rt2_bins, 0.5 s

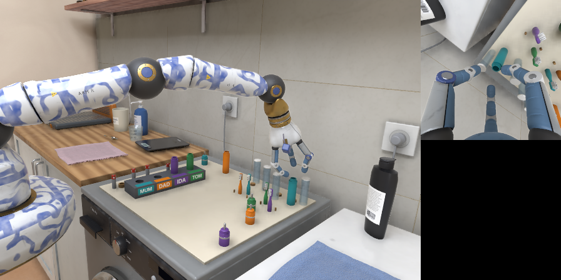R 754 -285 127, 37 -15 -92, -9 98 -19, 43, tips 0 -29 147, 26 15 147, -25 15 147. Base. Camera -28 -754 441, 66 70 -26, 73 -68 3

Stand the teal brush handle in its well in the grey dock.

0 129 128 119 129 128 129 177 128 128 128 128 128 128 128 128 128 128 128 128
